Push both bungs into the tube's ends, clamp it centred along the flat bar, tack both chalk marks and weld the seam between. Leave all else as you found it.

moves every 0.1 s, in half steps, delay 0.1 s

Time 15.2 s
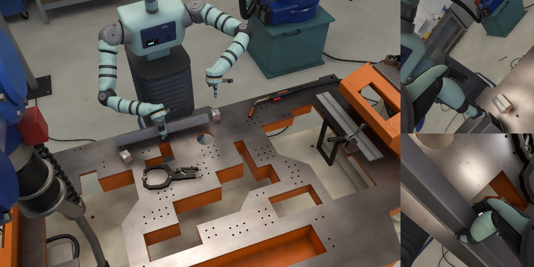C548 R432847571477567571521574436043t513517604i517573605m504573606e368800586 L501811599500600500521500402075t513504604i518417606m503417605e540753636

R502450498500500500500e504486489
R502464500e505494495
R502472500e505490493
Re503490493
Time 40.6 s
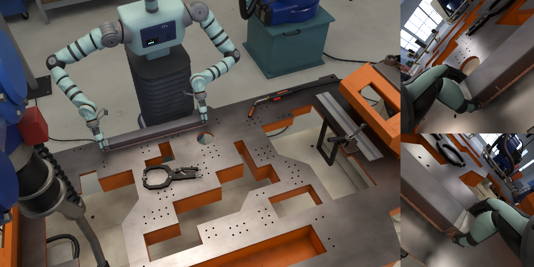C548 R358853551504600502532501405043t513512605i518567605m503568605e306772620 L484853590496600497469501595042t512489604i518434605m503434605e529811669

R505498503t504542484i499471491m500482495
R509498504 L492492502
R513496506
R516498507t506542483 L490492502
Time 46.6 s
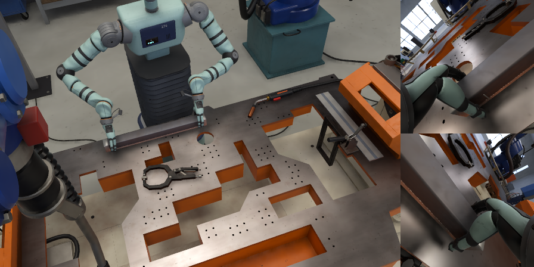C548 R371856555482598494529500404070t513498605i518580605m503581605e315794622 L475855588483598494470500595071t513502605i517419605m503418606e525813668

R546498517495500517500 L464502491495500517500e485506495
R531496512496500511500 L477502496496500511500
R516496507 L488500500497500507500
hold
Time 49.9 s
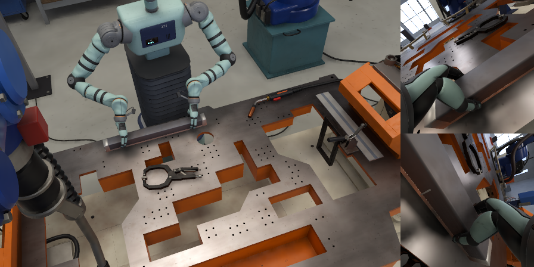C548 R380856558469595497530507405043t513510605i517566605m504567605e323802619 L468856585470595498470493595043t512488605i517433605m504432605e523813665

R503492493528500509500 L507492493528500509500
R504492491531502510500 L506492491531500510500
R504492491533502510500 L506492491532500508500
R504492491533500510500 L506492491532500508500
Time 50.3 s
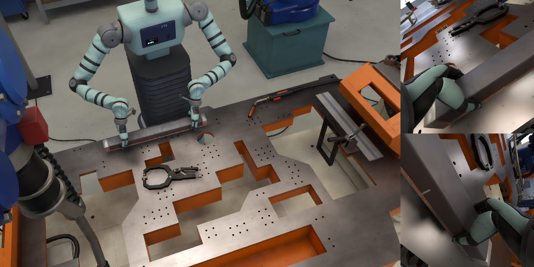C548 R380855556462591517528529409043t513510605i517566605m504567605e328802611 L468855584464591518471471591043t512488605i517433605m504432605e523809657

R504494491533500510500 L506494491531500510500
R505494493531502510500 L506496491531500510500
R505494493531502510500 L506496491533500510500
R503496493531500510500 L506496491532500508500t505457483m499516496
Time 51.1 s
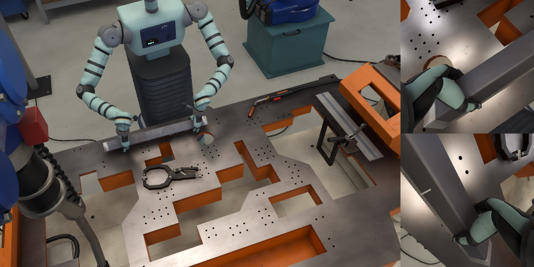C548 R381854553452570553522568430043t513511605i517567605m504567605e341799596 L469853580453571553478433571043t513488605i517432605m503431606e518801642

R500476502513500506500 L503478504515500505500
R500468502509500504500 L503470504509500504500
R502460502505500503500 L502460502504500501500
R502454502502500502500 L503454504502498500500
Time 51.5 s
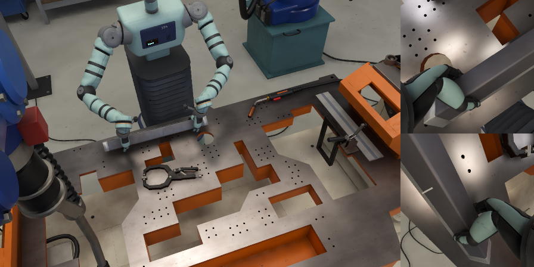C548 R381850554450564558520574436043t514513604i518569606m504569606e343797592 L469850581451564559480426564043t512485604i517429605m502429606e517799639

R510442498500498500500 L508444509
R518444496498496500500 L511446516500494500500
R530456498498490500500 L519458535500488500500
R545468499498482500500 L525470554500482500500
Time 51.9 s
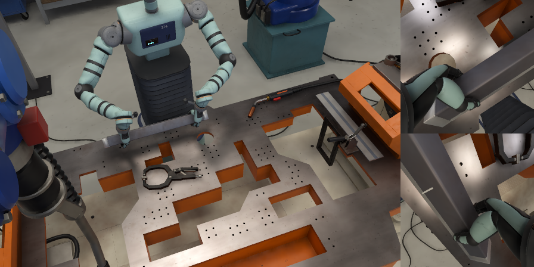C548 R384842553447564556523575438043t514513604i518569606m504569606e343792588 L471841584448564557477425563043t512484604i517429605m502428606e524796642

R557474501498478502500 L530476567500478500500
R565476499498476500500e557512480 L533480573500474500500
R569478500498474500500e562516484 L531482575500474500500
R570480502498474500500e562508484 L527482576500474500500
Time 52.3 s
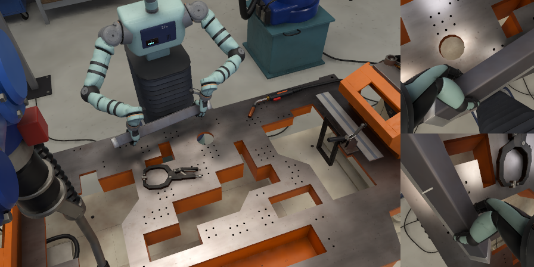C548 R397839552437563545534575443043t514513604i518569606m504570606e354794585 L477839599439564546466426557043t512484604i517429605m502428606e537797656

R570480504500474500500e559498480 L525480573500474500500
R573480506500474500500e558486476 L525480573500474500500
R575482508498476498500e561488480 L522484571500474500500
R575480508498476498500e567496489 L520482569500474500500
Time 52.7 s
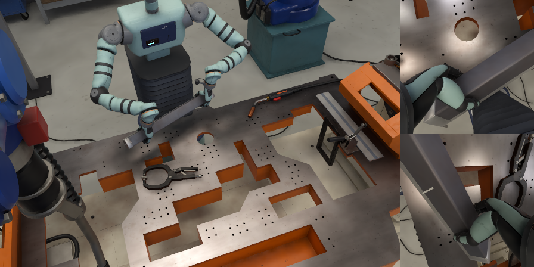C548 R413837552430563532545575451043t513513604i517569606m504570606e366792580 L481837614430564533455426550043t512484604i517429605m502428606e545796673

R577480509498474500500e570500494 L518482568502474500500
R578480511498474500500e573498498 L517482566500476500500
R574482512500476498500e567498501 L514484562500478500500
R566482513500478498500e562498504 L511484555500478500500
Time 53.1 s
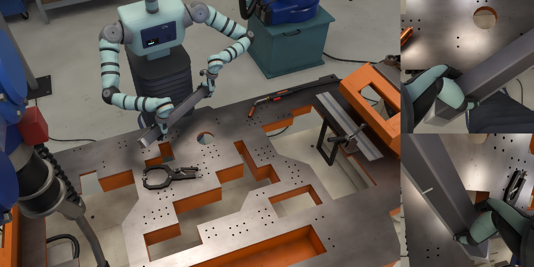C548 R430836554425563518554575461043t513513604i518569606m504570606e381792580 L485835627425564519447426540043t512484604i517428605m502428606e550792689

R549484511498484500500e548498505 L506486542502484500500
R530484508498490498500e531496504 L503486526502490500500
R513488506e515498503 L500488512
R503488504e508498500 L501490504500498498500
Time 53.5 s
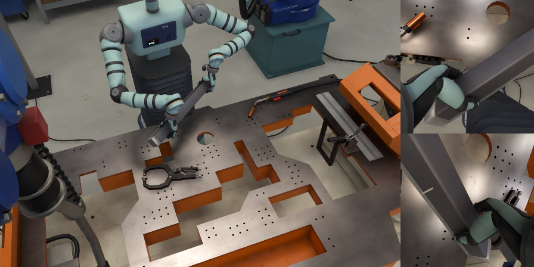C548 R437835555424564511557574465043t513514604i518569606m504570606e388792581 L485835633423563513444425534043t512484604i517428605m502428606e551790696

R498488502500500500500e504498499
Re504496499
hold
L499490504
B501501501
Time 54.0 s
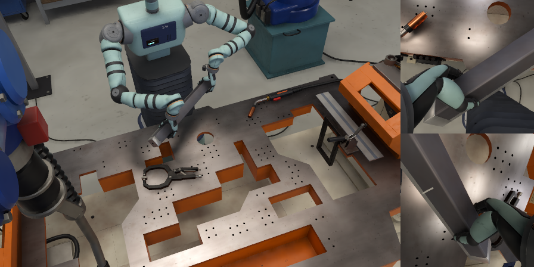C548 R437835555423563511557575466043t513514604i517569606m504570606e388792581 L486835633424563512443425534043t512484604i517428605m502428606e551790696

B502503502
B502505504
B503507505
B504508506
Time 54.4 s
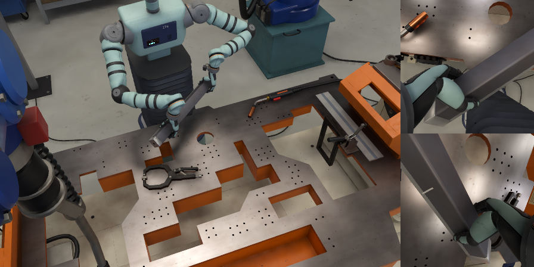C548 R440835555423563510557575466043t513514604i517569606m504570606e391792580 L487835633424563512443425534043t512484604i517428605m502428606e553790697

B504508506
B503508505
B503507504
B502504503
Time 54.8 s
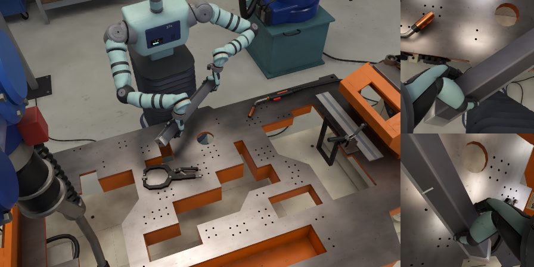C548 R446835555423563509558575467043t513514604i517569606m504570606e397792580 L492835634423563511443425533043t512484604i517428605m502428606e557790699

hold
B500501501
hold
R501488504
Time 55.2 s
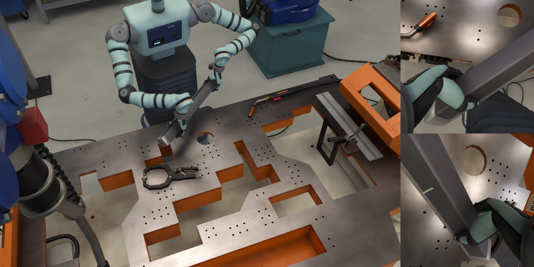C548 R448835555423563509558575467043t513514604i517569606m504570606e397792579 L493835635423563510442425533043t512484604i517428605m502428606e557790699

B501501500
B501502501
hold
L501488504 B501502502
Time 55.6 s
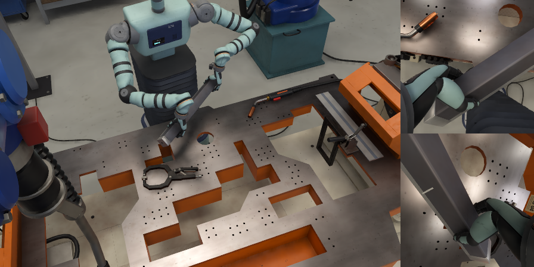C548 R449835555423563509558575467043t513514604i517569606m504570606e398792579 L494835635423563510442425532043t512484604i517428605m502428606e558790700

B501502502
B501503502
B502503502
B502503502
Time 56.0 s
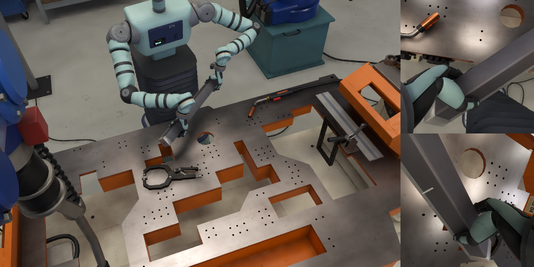C548 R450835555423563508558575468043t513514604i517569606m504570606e400792579 L496835635423563510442425532043t512484604i517428605m502428606e559790700

B501503502
B502504503
B502504503
B502504503
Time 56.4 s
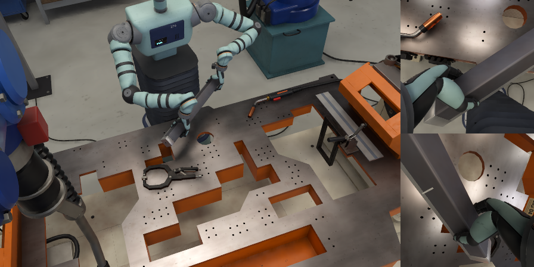C548 R453835555423563508558575468043t513514604i517569606m504570606e403792579 L498835636423563509442425532043t512484604i517428605m502428606e561790701

B502504503
B502504503
B502505503
B502505503
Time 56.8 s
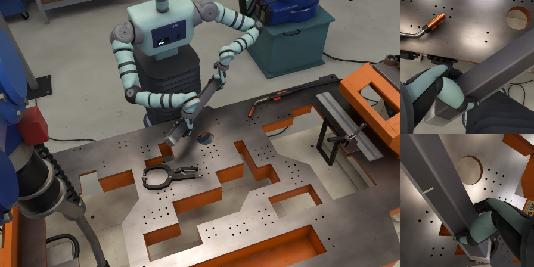C548 R457835556423563507559575469043t513514604i517569606m504570606e406792579 L500835636423563508442425531043t512484604i517428605m502428606e563790703

B502505503
B502505504
B502505504
B502504503
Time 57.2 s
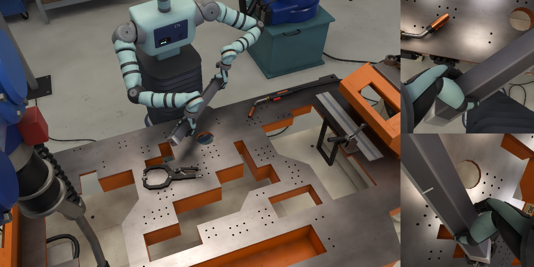C548 R460835556423563506559575469043t513514604i517569606m504570606e410792579 L503835637423563507441425531043t512484604i517428605m502428606e565790704

B503504503
B503505504
B502505504
B502505503
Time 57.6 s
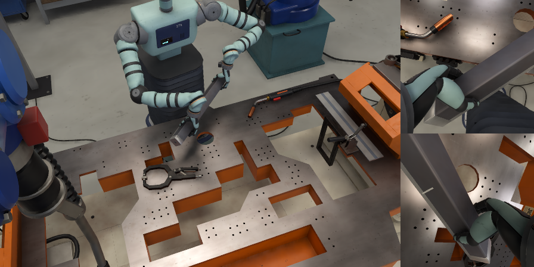C548 R464835556423563505559575470043t513514604i517569606m504570606e413792578 L506835638423563507441425530043t512484604i517428605m502428606e567790706

B502505503
B502505503
B502504503
B502504503
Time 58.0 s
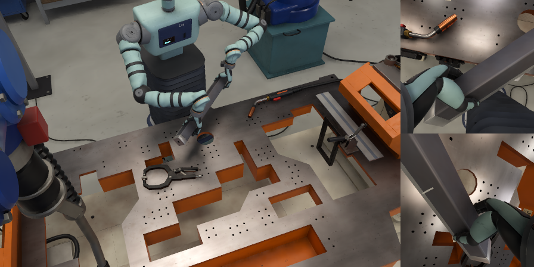C548 R468835557423563504560575471043t513514604i517569606m504570606e416792578 L509835639423563506441425529043t512484604i517428605m502428606e569790707

B502504503
B502504503
B502504503
B502504503
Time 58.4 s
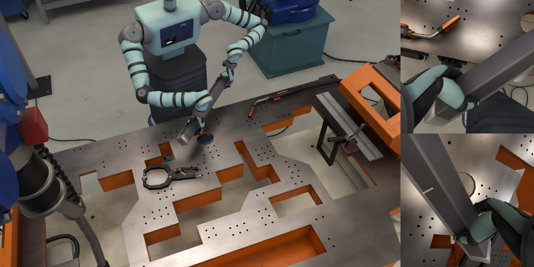C548 R471835557423563504560575471043t513514604i517569606m504570606e419792578 L511835639423563505440425529043t512484604i517428605m502428606e571790708

B501503502
B501503502
B501503502
B501502502
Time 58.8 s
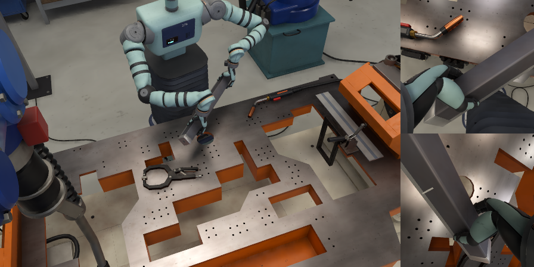C548 R473835557423563503560575472043t513514604i517569606m504570606e422792578 L513835640423563505440425528043t512484604i517428605m502428606e572790709

B501502502
B501502501
B501502501
hold
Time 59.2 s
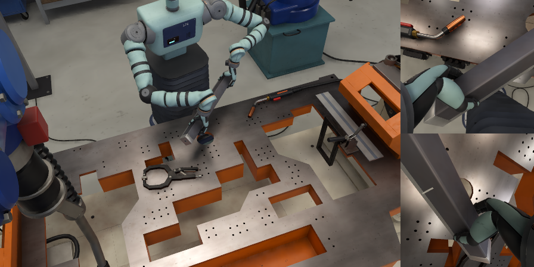C548 R475835557423563503560575472043t513514604i517569606m504570606e423792578 L514835640423563504440425528043t512484604i517428605m502428606e573790710

hold
hold
B501501501
B502504503
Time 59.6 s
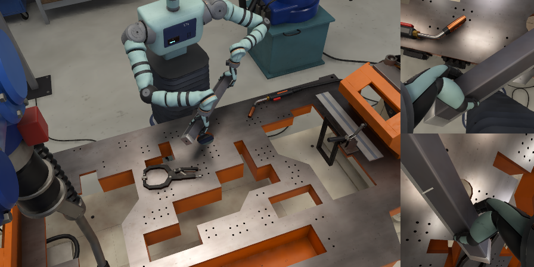C548 R475835558423563503560575472043t513514604i517569606m504570606e424792578 L515835641423563504440425528043t512484604i517428605m502428606e574790710

B504510507
B508518512
B512526518
B515533524
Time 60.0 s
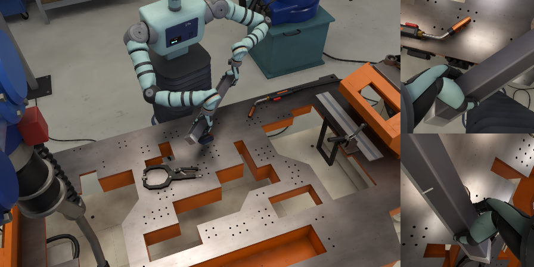C548 R484835559423564501561574474043t513514604i517569606m504570606e436792578 L521834643423564502439425526043t512484604i517428605m502428606e581790715

B518540529
B520547533
B522552537
B524556540
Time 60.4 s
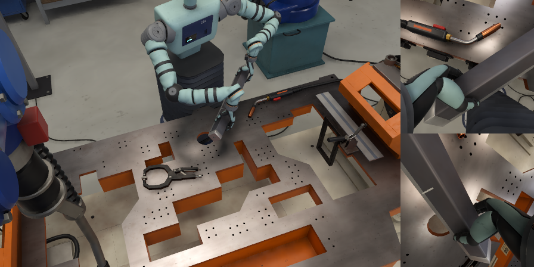C548 R517835565423564494563575480043t513514604i517569606m504570606e468792580 L546835652423564495437425520043t512484604i517428605m502428606e599790731

B526560542
B526562544
B527563545
B527563544
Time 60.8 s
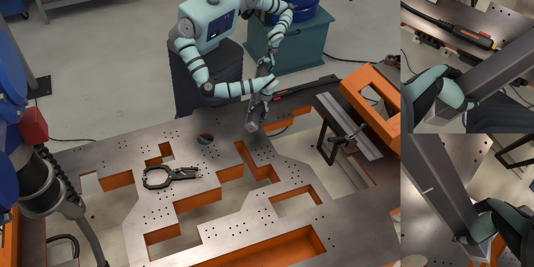C548 R562835579424563483565575488043t513514604i517569606m504570606e512792587 L579835669424563485435425512043t512484604i517428605m502428606e621790755

B526563544
B525560542
B524556540
B522552537
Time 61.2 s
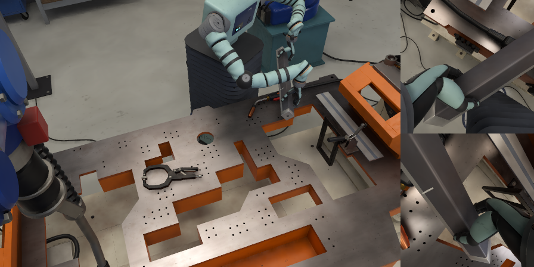C548 R604835600427563473566575497043t513514604i517569606m504570606e553792600 L610835691427563475434425503043t512484604i517428605m502428606e639790781

B520547533
B518540528
B515534523
B512527518
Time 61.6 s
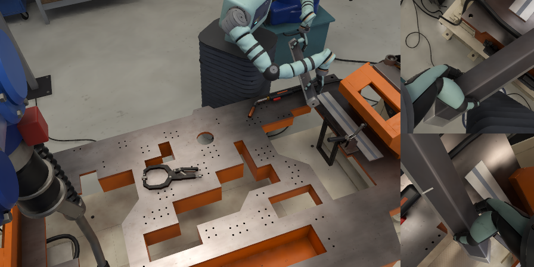C548 R634836617430563467566575503043t513514604i517569606m504570606e580792612 L630835708430563468434425497043t512484604i517428605m502428606e650790800

B508518513
B504510508
hold
hold
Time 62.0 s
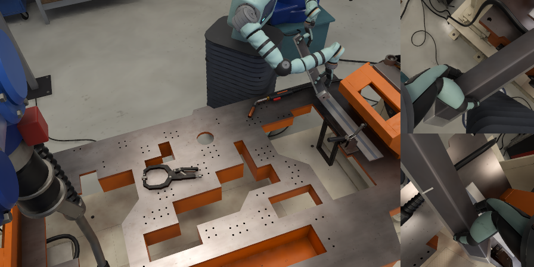C548 R643835625431563464566575506043t513514604i518569606m504570606e588792616 L636835717431563465434425495043t512484604i517428605m502428606e653790806

hold
hold
hold
hold
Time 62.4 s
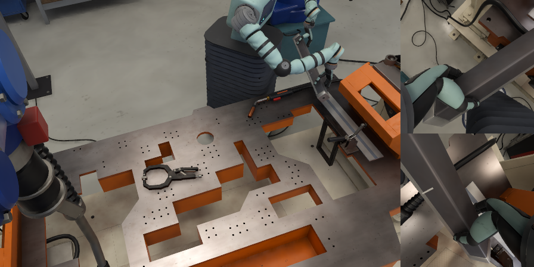C548 R643835624431564464566575506043t513514604i517569606m504570606e588792616 L636835716431564466434425495043t512484604i517428605m502428606e652790806

hold
hold
R497486505 L499488504
hold
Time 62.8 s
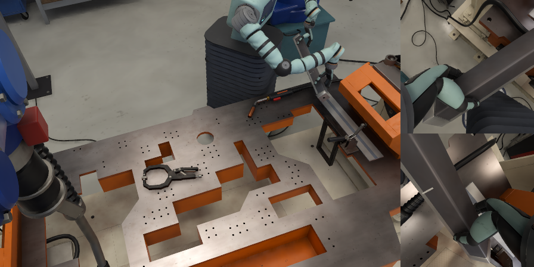C548 R643835624431564464566575506043t513514604i517569606m504570606e587792616 L636835716431564466434425495043t512484604i517428605m502428606e652790806

R499486506 L501490506
hold
R501486504500498498500 L495490503500498498500
R504488501501496496500 L489490498499496496500
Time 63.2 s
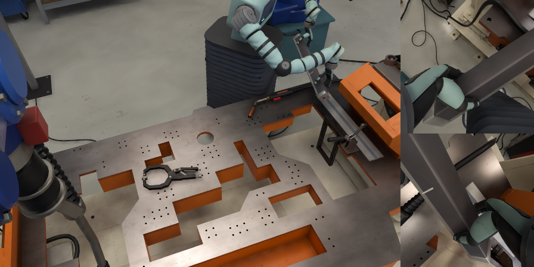C548 R643835624432564464566575506043t513514604i517569606m504570606e587792616 L636834716431564465434425494043t512484604i517428605m502428606e652790806

R505490497501492494500 L482490493501492494500
R509492494500490492500 L478492492502488491500
R516496497502488491500 L478494492502488491500
R523500502503486493500 L483496495505488493500
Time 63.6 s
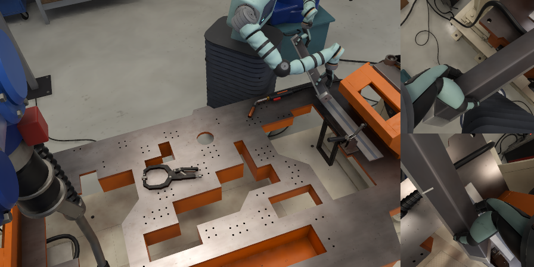C548 R645836622437567461569572511043t513514604i517569606m504570606e587794617 L632835713436567462431428489043t512484604i517428605m502428606e653794802

R535504511503488495500 L495498503505486495500
R545510520504488497500 L506500509504486497500
R547514523504488497500 L513502514504488499500
R545514524504488499500 L515502515506490501500
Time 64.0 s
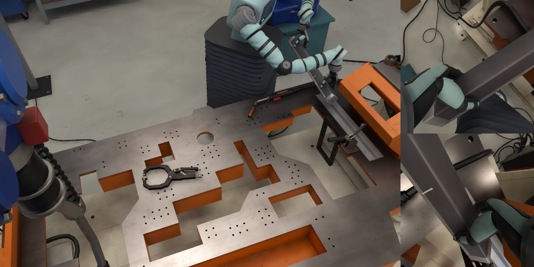C548 R654841624442570458569570520043t513514604i517569606m504570606e593793624 L632837713442570458431430480043t512484604i517428605m502428606e652795801

R537512521504490499500 L511498512506492501500
R528510517504492497500 L508496509504492499500
R517506513504494497500 L503496505504494499500
R508502511504496499500 L501494504504496499500
